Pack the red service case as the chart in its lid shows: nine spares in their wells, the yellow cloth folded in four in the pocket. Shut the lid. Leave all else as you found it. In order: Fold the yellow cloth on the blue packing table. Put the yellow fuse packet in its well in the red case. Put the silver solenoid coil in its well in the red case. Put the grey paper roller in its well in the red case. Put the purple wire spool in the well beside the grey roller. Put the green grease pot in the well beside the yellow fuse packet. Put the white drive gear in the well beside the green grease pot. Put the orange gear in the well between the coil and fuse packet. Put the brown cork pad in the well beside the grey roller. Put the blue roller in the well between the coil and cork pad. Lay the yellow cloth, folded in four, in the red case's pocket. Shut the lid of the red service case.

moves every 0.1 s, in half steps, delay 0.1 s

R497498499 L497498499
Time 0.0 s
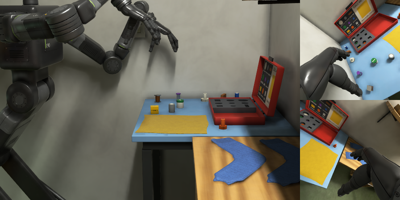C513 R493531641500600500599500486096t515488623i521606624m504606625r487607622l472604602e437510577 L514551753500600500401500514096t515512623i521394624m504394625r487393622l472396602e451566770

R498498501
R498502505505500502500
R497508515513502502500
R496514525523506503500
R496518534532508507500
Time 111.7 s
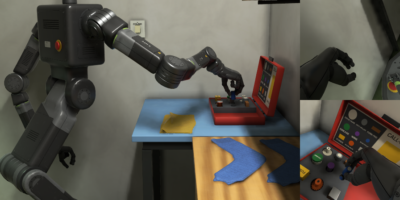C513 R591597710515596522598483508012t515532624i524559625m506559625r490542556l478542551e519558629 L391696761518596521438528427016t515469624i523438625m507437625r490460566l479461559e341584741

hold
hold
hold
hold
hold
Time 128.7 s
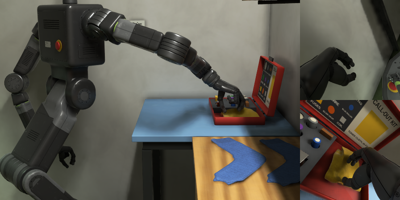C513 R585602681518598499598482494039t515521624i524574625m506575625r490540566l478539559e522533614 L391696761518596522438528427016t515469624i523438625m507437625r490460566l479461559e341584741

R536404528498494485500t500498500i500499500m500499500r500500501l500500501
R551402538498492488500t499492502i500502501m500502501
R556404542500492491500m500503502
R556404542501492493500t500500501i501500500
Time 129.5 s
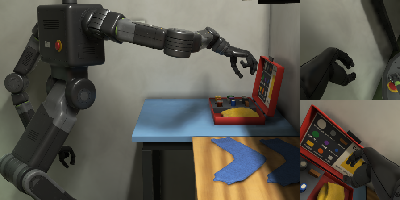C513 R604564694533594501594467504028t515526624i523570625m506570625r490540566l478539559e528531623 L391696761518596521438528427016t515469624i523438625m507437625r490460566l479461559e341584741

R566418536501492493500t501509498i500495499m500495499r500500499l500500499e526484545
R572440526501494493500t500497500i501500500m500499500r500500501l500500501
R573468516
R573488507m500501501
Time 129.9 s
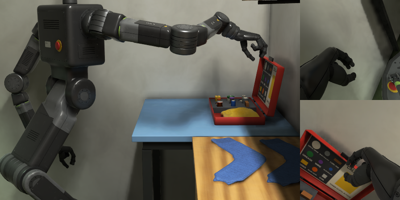C513 R618552699537593503593463507025t515527624i524568625m506568625r490540566l479539560e533529632 L391696761518596521438528427016t515469624i523438625m507437625r490460566l479461559e341584741

R566500499
R550502499
hold
R506500503
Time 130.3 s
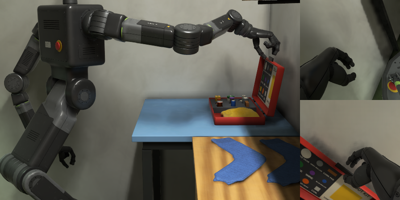C513 R627552699537593503593463507028t515526624i524568625m506568625r490540566l479539560e535529637 L391696761518596521438528427016t515469624i523438625m507437625r490460566l479461559e341584741

hold
hold
R468496504
R435494507
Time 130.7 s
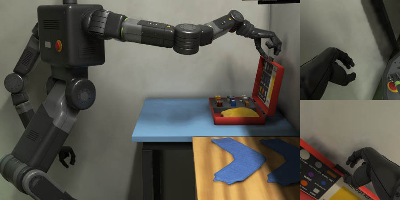C513 R627552699537593503592463507028t515526624i524568625m506568625r490540566l479539560e535529636 L391696761518596521438528427016t515469624i523438625m507437625r490460566l479461559e341584741

R408504504499500503500
R402524498499502507500
R418558489498506513500
R444586481500508516500m500501500
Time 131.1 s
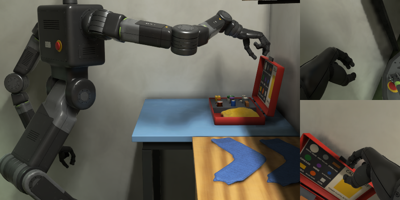C513 R609556698535594502594465506028t515525624i524568625m506568625r490540566l479539560e531530627 L391696761518596522438528427016t515469624i523438625m507437625r490460566l479461559e341584741

R461604476499510519500e486508476
R466610473500510521500
R466608473500510521500
R465608474500508521500t500499501i500501500
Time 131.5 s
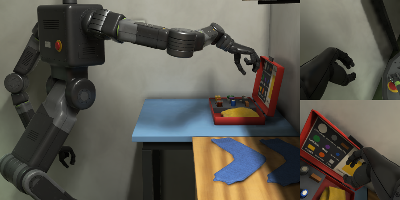C513 R603574693524597501597476501028t515525624i524568625m506569625r490540566l479539560e528532623 L391696761518596521438528427016t515469624i523438625m507437625r490460566l479461559e341584741

R466608476499508519500
R471606477498508517500
R479598484498506513500
R488588491499504507500
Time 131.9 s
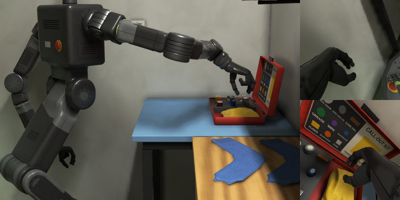C513 R596594688513599499599487495030t515524625i524569625m506569625r490540566l479539560e526537622 L391696761518596521438528427016t515469624i523438625m507437625r490460566l479461559e341584741

R495570498
R498554501
R499540503
R499526503
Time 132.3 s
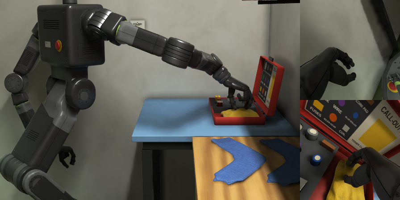C513 R595607687511599499599489494030t515524625i524569625m506569625r490540566l479539560e526541624 L391696761518596521438528427016t515469624i523438625m507437625r490460566l479461559e341584741

R499488503499500494500
R499448503499500487500
R502416503498500480500e500468479
R505402509498498480500
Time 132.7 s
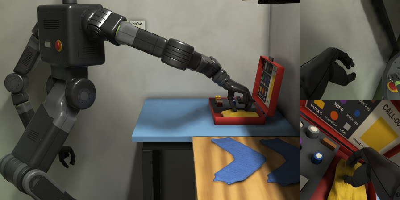C513 R595604687516599499599484494029t515525625i524569625m506569625r490540566l479539560e526539622 L391696761518596521438528427016t515469624i523438625m507437625r490460566l479461559e341584741

R517396518499496482500
R530392524498492485500i500499500
R540388530499490487500
R544388533500490488500
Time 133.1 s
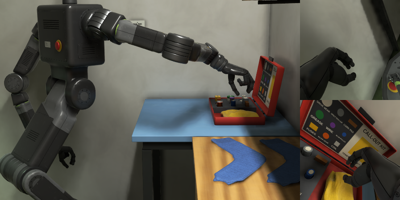C513 R600581691528596499596472499029t515524625i524569625m506569625r490540566l479539560e527534621 L391696761518596521438528427016t515469624i523438625m507437625r490460566l479461559e341584741

R545388534501490490500
R546388533500490491500t500501500e519476526
R551392533500490491500
R555404529500492491500m500499500
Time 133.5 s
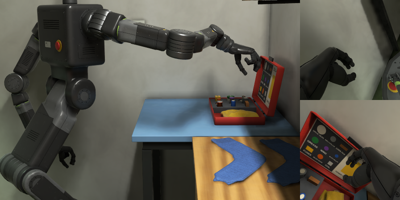C513 R608563696533594501594467504029t515525625i524568625m506569625r490540566l479539560e530530626 L391696761518596521438528427016t515469624i523438625m507437625r490460566l479461559e341584741

R566434520501494493500
R575466511500496496500
R575492503
R564502500
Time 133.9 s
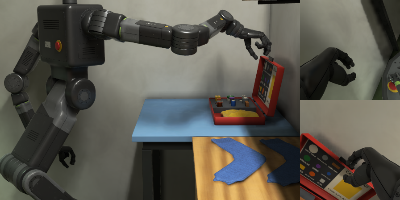C513 R621552699537593503593463508028t515525625i524568625m506568625r490540566l479539560e534529635 L391696761518596521438528427016t515469624i523438625m507437625r490460566l479461559e341584741

R539504501
R517502502
hold
hold
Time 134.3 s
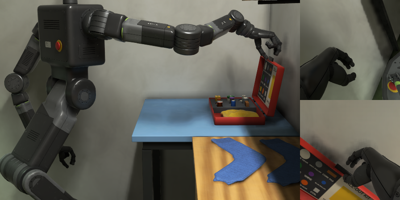C513 R628552699537593503593463508028t515525625i524568625m506568625r490540566l479539560e535530638 L391696761518596521438528427016t515469624i523438625m507437625r490460566l479461559e341584741

hold
R494520501
R483538503t500501500i500499500m500499500
R455532505
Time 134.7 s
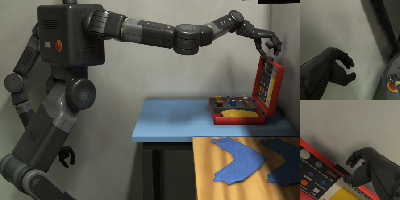C513 R627554699537593503592463508028t515525625i524568625m506568625r490540566l479539560e534531636 L391696761518596521438528427016t515469624i523438625m507437625r490460566l479461559e341584741

R426504507501500497500
R405492510502500495500e480490445
R397496510501500490500i499499500
R397508510500500484500i499499500
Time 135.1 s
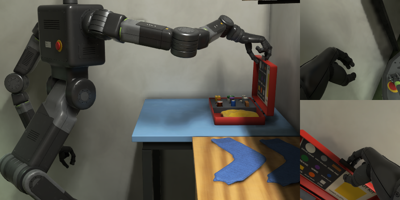C513 R611556700541591503591459507026t515526625i524568625m506567625r490540566l479539560e531530627 L391696761518596521438528427016t515469624i523438625m507437625r490460566l479461559e341584741

R397516510500500479500
R399526509502500476500i500499500
R402534509502500471500
R406546509503500469500
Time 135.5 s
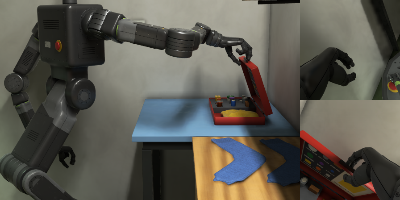C513 R594559701553585504585447507026t515526625i523567626m506567625r490540566l479539560e527532620 L391696761518596521438528427016t515469624i523438625m507437625r490460566l479461559e341584741

R414554510502500467500
R423556509503500469500
R438546508501500474500
R464528505500500484500
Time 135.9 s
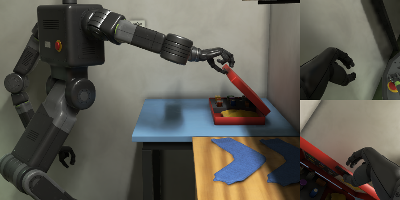C513 R579568702569572506572430505026t515526625i523567626m506567625r490540566l479539560e524540620 L391696761518596521438528427016t515469624i523438625m507437625r490460566l479461559e341584741

R484512504t500501499
hold
hold
hold
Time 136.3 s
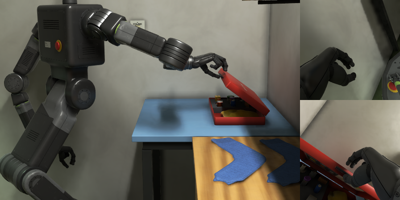C513 R576571702573568506568427505026t515526624i523567626m506567625r490540566l479539560e524541620 L391696761518596521438528427016t515469624i523438625m507437625r490460566l479461559e341584741

R498512505500500512500t499496500i500505500m500505500
R496530509498500522500t499497500i500503500m500503500
R487552510497500523500t500492500i500507500m500507500
R480566509497500515500t500496500i500502500m500502500e500516512
R472578507t500493500i500506500m500506500
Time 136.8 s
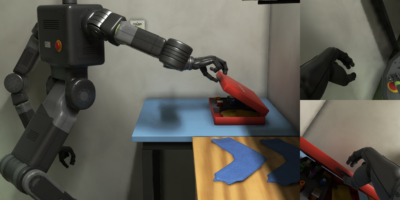C513 R574578703565576505576435506039t515519624i523573626m506573625r490540566l479539560e524543622 L391696761518596521438528427016t515469624i523438625m507437625r490460566l479461559e341584741

R473580506500500500500i500504500m500504500
R477576504501500497500t501497500
R486560503
R488552502500500500500
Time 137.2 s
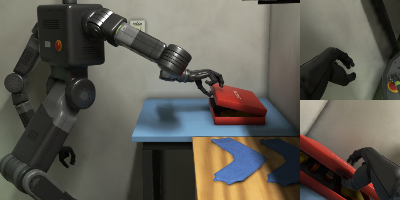C513 R569592704564576505576436506050t515512624i524577626m506577625r490540566l479539560e522550624 L391696761518596521438528427016t515469624i523438625m507437625r490460566l479461559e341584741

R485546502499500507500t500502500
R478524498497500520500t500503500
R475498496496500534500t500504499
R481482495496500541500t500503500e513458481
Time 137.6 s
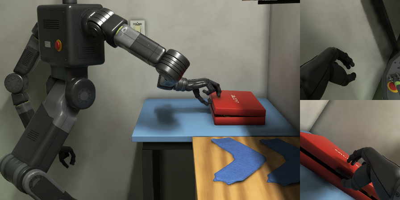C513 R565600703558581505581441506048t515514624i524577626m506577625r490540566l479539560e522550624 L391696761518596521438528427016t515469624i523438625m507437625r490460566l479461559e341584741

R489484497495500544500
R500488500495500544500
R504494503496500541500
R504506503498500529500
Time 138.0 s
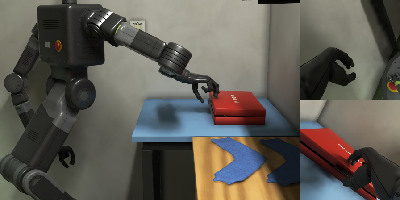C513 R563598702531595502595469508046t515517624i524577626m506577625r490540566l479539560e524544622 L391696761518596521438528427016t515469624i523438625m507437625r490460566l479461559e341584741

R498520501499500514500
R496528500500500504500
R494532501
R494532501
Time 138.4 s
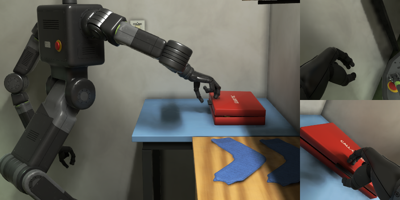C513 R562599702526597502596474508046t515517624i524578626m506578625r490540566l479539560e524544622 L391696761518596521438528427016t515469624i523438625m507437625r490460566l479461559e341584741

R498524501m500498501
R504496500i500498500
R507472501498498505500
R503444505499496503500m500497501
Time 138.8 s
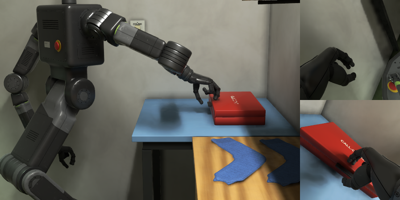C513 R562600702525597502596475508046t515517624i523577626m506578625r490540566l479539560e524543622 L391696761518596521438528427016t515469624i523438625m507437625r490460566l479461559e341584741

R489424513501492502500m500499500
R461420524500484500500m500501500e508468493
R440426532498478501500
R437440531498478501500
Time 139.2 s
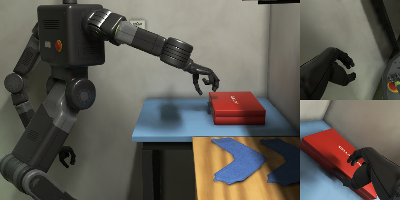C513 R558587705524597504596475515045t515517624i523577626m506577626r490540566l479539560e525538621 L391696761518596522438528427016t515469624i523438625m507437625r490460566l479461559e341584741

R450458526498482501500
R472476516500490500500
R489490509
hold
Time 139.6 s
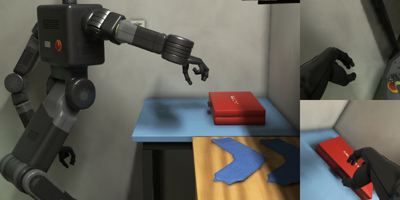C513 R550579709524597506594476525045t515516624i523577626m506578626r490540566l479539560e526537622 L391696761518596521438528427016t515469624i523438625m507437625r490460566l479461559e341584741

hold
hold
hold
hold
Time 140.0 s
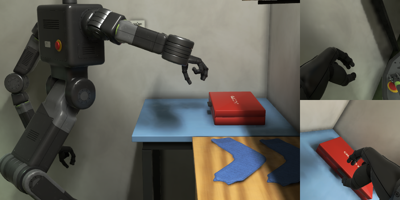C513 R550579709524597506594476524045t515517624i523577626m506578626r490540566l479539560e526537622 L391696761518596521438528427016t515469624i523438625m507437625r490460566l479461559e341584741

hold
hold
hold
hold
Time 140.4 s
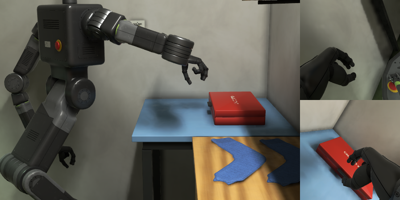C513 R550579709524597506594476524045t515517624i523577626m506578626r490540566l479539560e526537622 L391696761518596521438528427016t515469624i523438625m507437625r490460566l479461559e341584741

done
